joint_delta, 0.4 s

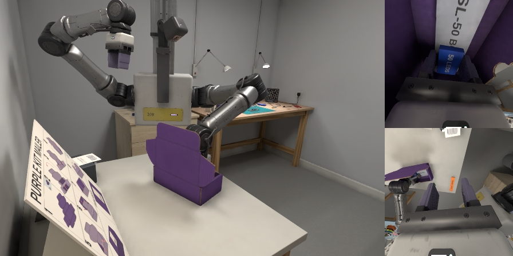R joints 140 34 -98 102 -53 105 -68, 402 -151 410, 10 -9 -99, -70 -71 0, 50. L joints 108 23 -125 90 108 -63 -78, 569 128 25, 0 0 -100, -71 70 0, 50. Torso joints 397. Base. Camera 1260 33 437, -95 10 -29, 9 99 4

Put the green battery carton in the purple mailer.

L517506512503511479496506 B500500500
